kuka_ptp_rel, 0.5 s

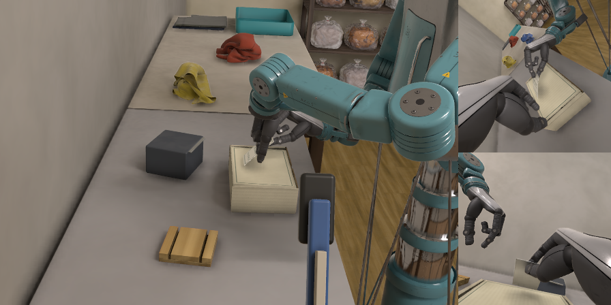R joints 8 20 -63 95 86 49 -42, 417 -4 132, 74 49 -46, 62 -21 76, 0, tips 15 41 124, 17 53 125, 7 44 66. L joints 49 41 -57 98 81 -64 -48, 447 130 157, 9 0 -100, -4 100 0, 9, tips 15 -30 125, 15 -64 125, 6 -44 75. Torso joints 389. Base. Camera 529 1217 641, -1 -91 -41, -100 -1 5

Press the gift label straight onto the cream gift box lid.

R: PTP_REL {A1 -0.23, A2 -1.33, A3 -2.19, A4 -6.99, A5 -5.43, A6 3.01, A7 7.21}
R: GRIP(0.1)
L: PTP_REL {A1 1.08, A2 -12.09, A3 -4.08, A4 -6.92, A5 -7.56, A6 1.86, A7 4.55}
